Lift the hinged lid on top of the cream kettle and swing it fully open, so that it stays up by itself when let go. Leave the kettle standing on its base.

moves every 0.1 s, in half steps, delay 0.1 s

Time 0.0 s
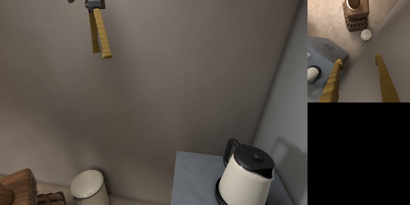C529 R440547453500600500444500583140

hold
R507502493502504500500
R519502483502510502494
R531504469503516505500
R543506456505522507489
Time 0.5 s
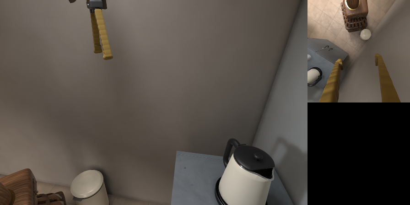C529 R443548451499600501449498586136

R553508446507528507500
R560510439507532509493
R565510435507534509500
R567510434507536509494
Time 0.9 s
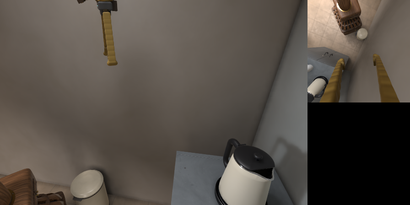C529 R455550438493599508469490595123

R567508434507536507500
R569512436507534507494
R567512436505534509500
R567512434505536509493
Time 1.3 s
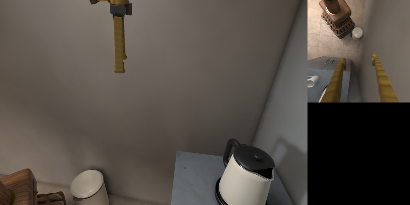C529 R470552424489598517496483598112

R567512434507536509500
R569512436507534507493
R569512436507534507500
R567512436507536509493
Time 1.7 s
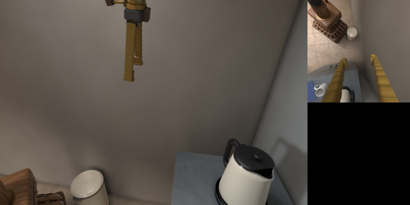C529 R485555409488596526524478595101

R569514436507536509500
R569514436507534509493
R569514438507534509500
R569514438507534507494
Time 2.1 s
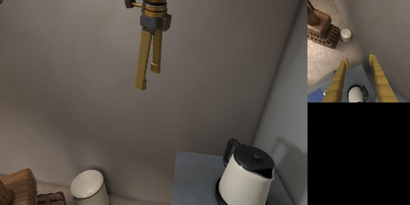C529 R500558395489593535550475583090

R569514436507536507500
R571514436507536509494
R571514438507536509500
R571516438509534507493
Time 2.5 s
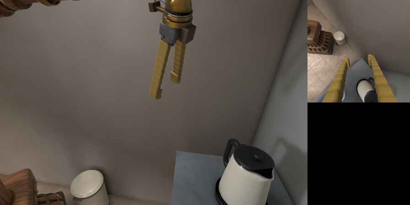C529 R515561381492590542572476565080

R571518438509534507500
R571518438507536509493
R570518440507536509500
R572520441509536507494
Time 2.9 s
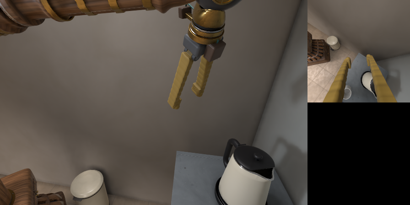C529 R530564367498587549588478542069

R572520441509536507500
R572520441509536507495
R574524443507534507500
R574524443507536507500
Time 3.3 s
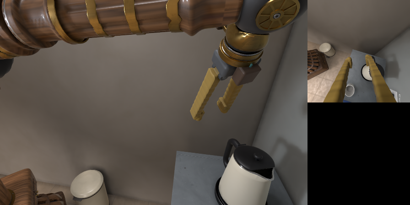C529 R546569354506584554597483516059

R573526447509536507500
R575528447509536507500
R577534451509536509500
R576538457509536509500
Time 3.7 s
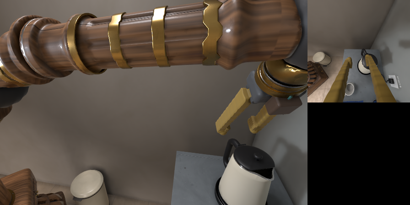C529 R563575342515581556599490489059

R570542465507534507500
R563542476507530505500
R548540489506524503500
R534536501504520503500
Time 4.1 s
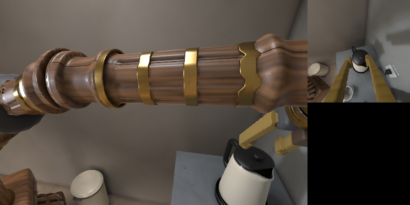C529 R577585335523579556594497465059

R521526507504516503500
R513518508502510502500
R505510507500506500500
hold
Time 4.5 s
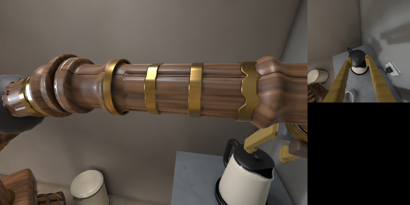C529 R582590336527579556590500456059

hold
hold
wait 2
R500496500
hold
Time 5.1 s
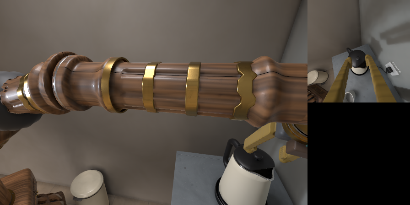C529 R581590337527579555590500456059

hold
R500502502
R502514511
R505528521500500500490
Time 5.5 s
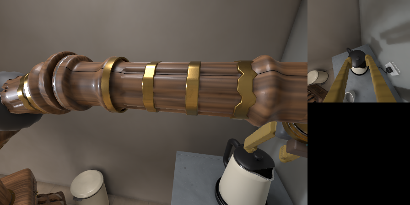C529 R582590337527579555590500456059

R507542530
R510548536500500500483
R511542532
R508530524500500500480
